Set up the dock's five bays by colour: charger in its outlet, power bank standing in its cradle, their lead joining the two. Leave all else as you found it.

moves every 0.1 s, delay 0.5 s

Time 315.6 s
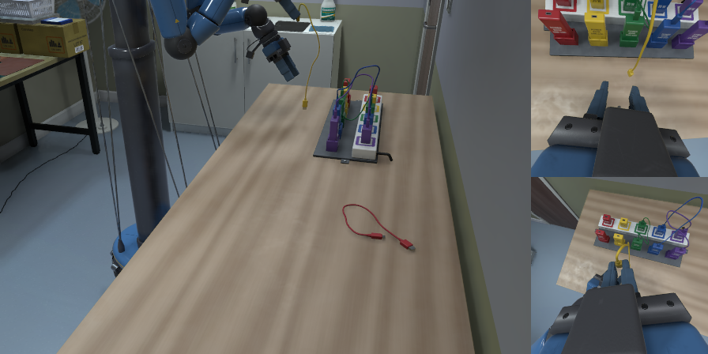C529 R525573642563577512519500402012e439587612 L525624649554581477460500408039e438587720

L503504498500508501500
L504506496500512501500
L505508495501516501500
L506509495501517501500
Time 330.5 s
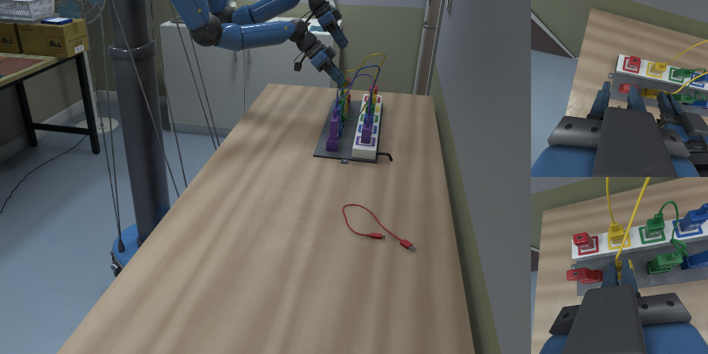C529 R568629652569571485477501403012e457579624 L572606687558580488480500402034e464587707

hold
L504502500
hold
R500516499
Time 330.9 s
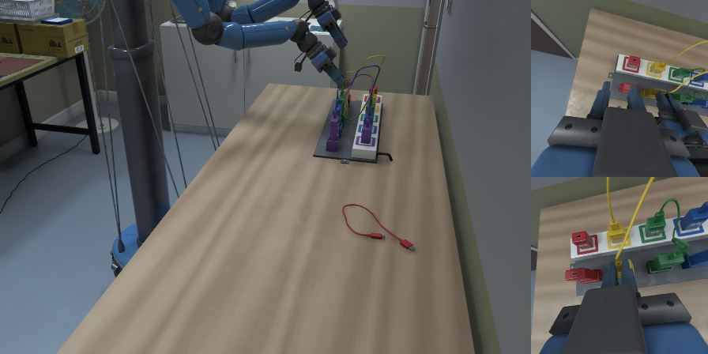C529 R568630652568571484477500403012e459579624 L571606687559580488480500402034e464587707

R500513499501500503500
R499509499501500502518
R499504499
R499500500500500501500
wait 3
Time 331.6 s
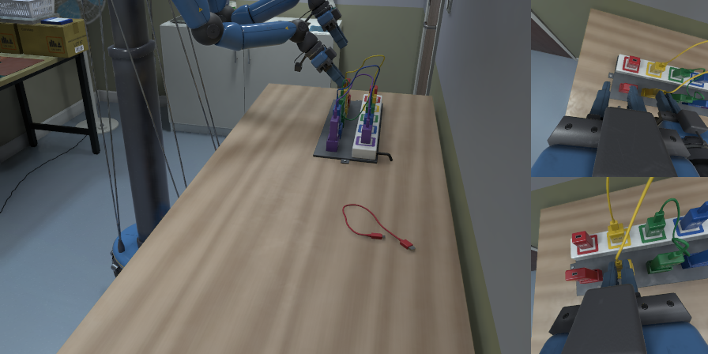C529 R568630652569571484477501403012e458579624 L572606687558580488480500402034e464587707

hold
R500499500
hold
hold
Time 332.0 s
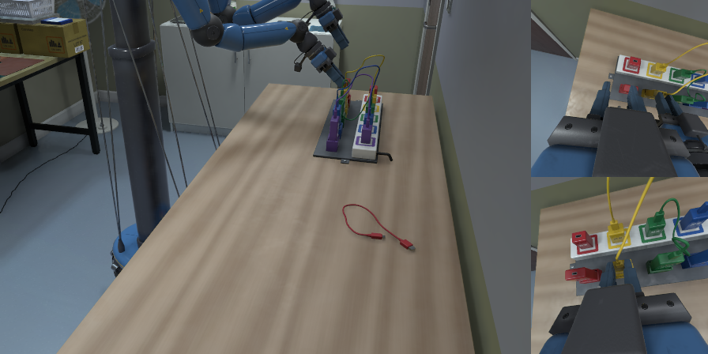C529 R568630652568571484477500403026e457580624 L573606687558581488480500402034e464587707

hold
R496498500 L496499503
R492494501 L492498506500501501500
R486490503501500500500 L487496510
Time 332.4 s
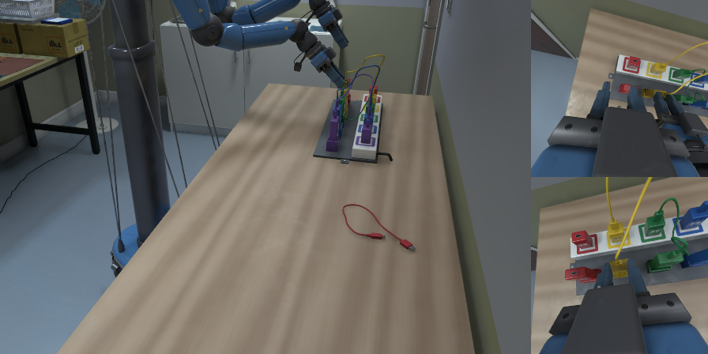C529 R568629652568571484477500403030e458579624 L572606687558580488480500402034e464587707

R483487503502501500503 L482494514500502501500
R481488501504504499500 L479494517
R482489498507506498500 L480495516500501501500
R485493494510509498500 L486496512500501501500
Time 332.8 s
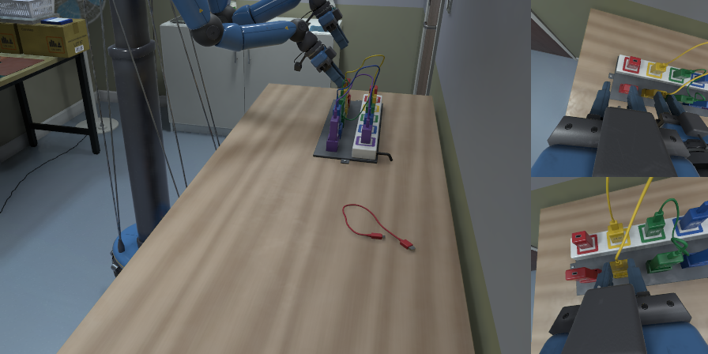C529 R567629652568572484477500403030e456580623 L571606688558581488480500402034e463587708

R489496489512511498500 L491498508
R491499485513512498500
R492500483513512497500
R492501482513512497500
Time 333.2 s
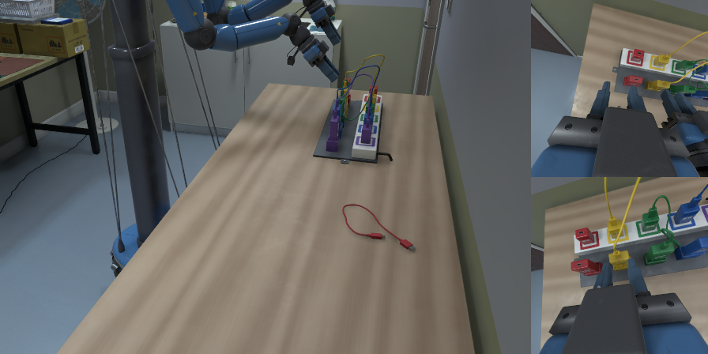C529 R560624653568572485474504403033e451582622 L565604693557581487478500403034e458588709

R492501480514513497500
R491502478514513497500 L499499500
R491503477513512497500
R492503476513512497500
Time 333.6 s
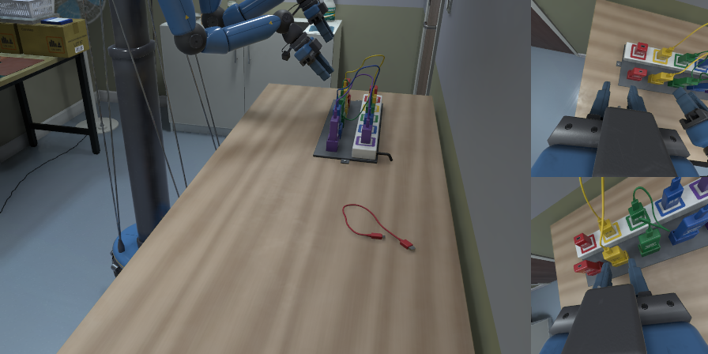C529 R554622649568572487460521411033e445585618 L560603697556582486477499403034e455588710

R493503474513512498500
R493503473513512498500
R492503473513513497500
R492504474513513497500
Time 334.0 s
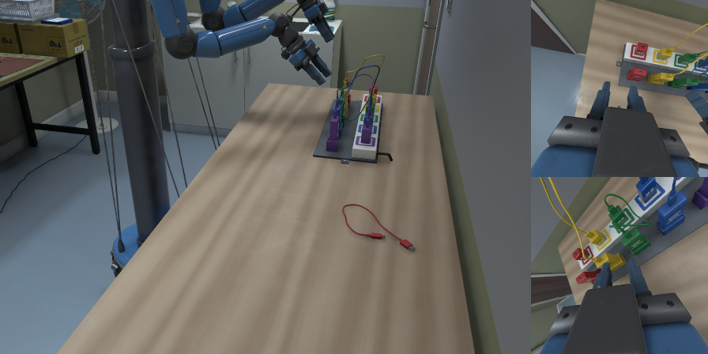C529 R550623639569572489444543429033e436587611 L560603697556582486477499403034e455588710

R493504473513513497500
R493504473513513497500
R493504473513512497500
R494504473512512497500
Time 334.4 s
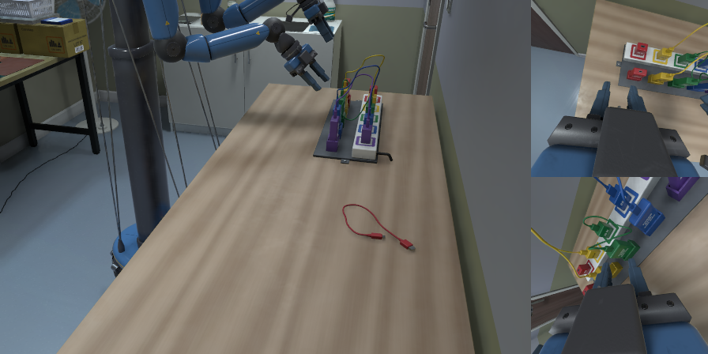C529 R548624628569571491435556448033e431588608 L560603697556582486477499403034e455588710

R495504473512513498500
R496504473513513498500
R495504473513513497500
R496504473512513497500
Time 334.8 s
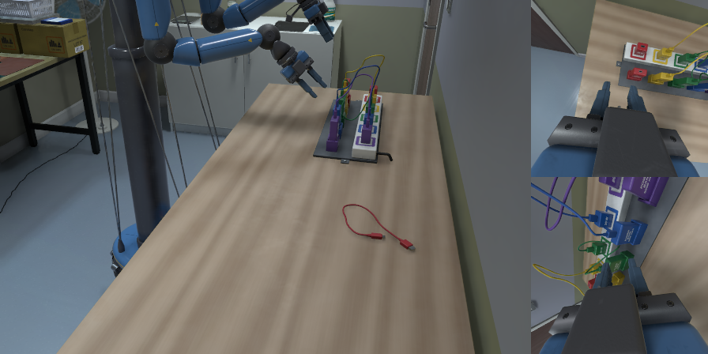C529 R544626615571570492430568478033e423588605 L560603697556582486477499403034e455588710

R498504473512513497500
R499505473513513498500
R499505473513513498500
R501505473513513497500
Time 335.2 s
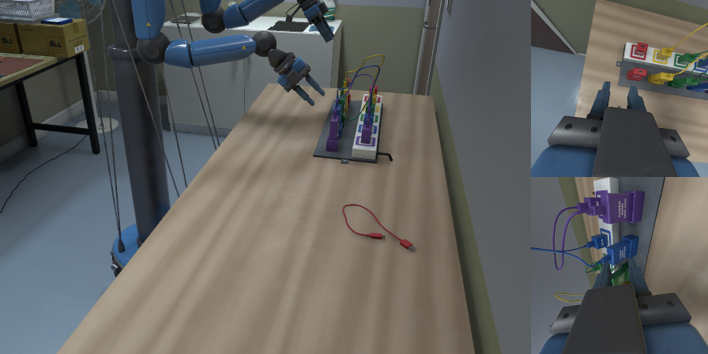C529 R542628604572569492431572502033e420588605 L560603697556582486477499403034e455588710

R502505473513513497500
R503504473512513498500
R504505473512513498500
R506506473513512497500
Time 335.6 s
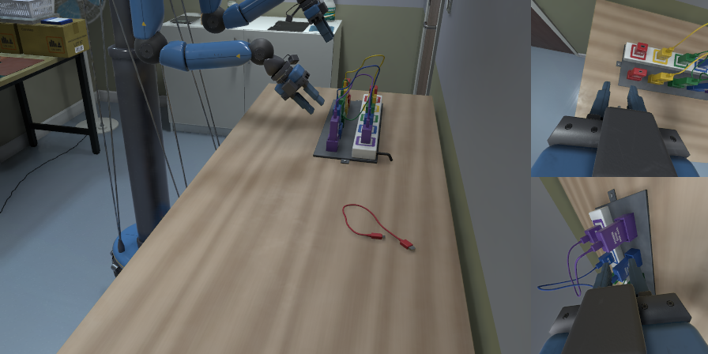C529 R541630591573568491438571533033e419588606 L560603697556582486477499403034e455588710

R508506473513512497500
R509506473513513497500
R510506473513513497500
R511507473513512498500
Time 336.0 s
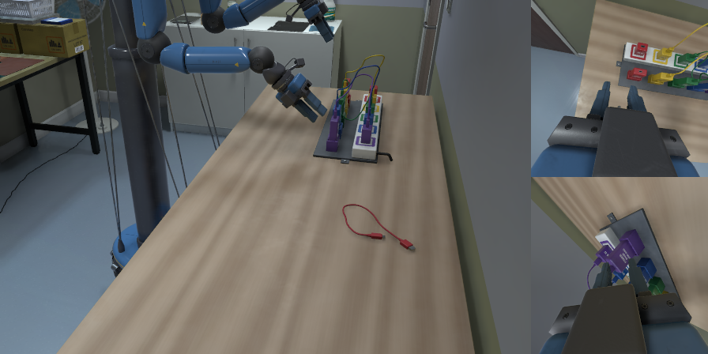C529 R542632580573567490448565555033e421588606 L560603697556582486477499403034e455588710

R512506473513512498500
R513506473513513497500
R514506473513513497500
R515506474513512497500
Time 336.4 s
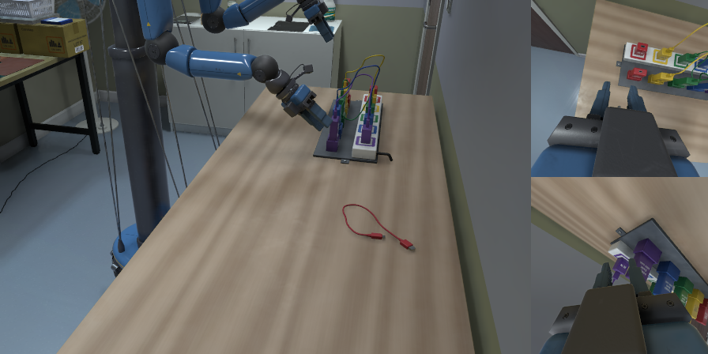C529 R546635567574566489466551579033e430588603 L560603697556582486477499403034e455588710

R515506474513512497500
R515506474514512498500
R515506474513512498500
R513505477511511498500
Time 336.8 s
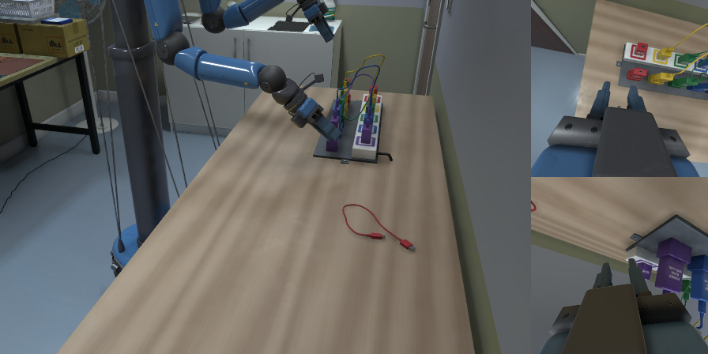C529 R551638556575565489481537591033e437587598 L560603697556582486477499403034e455588710

R511504481510509498500
R508502487507507499500
R504501492504504499500
R502500497
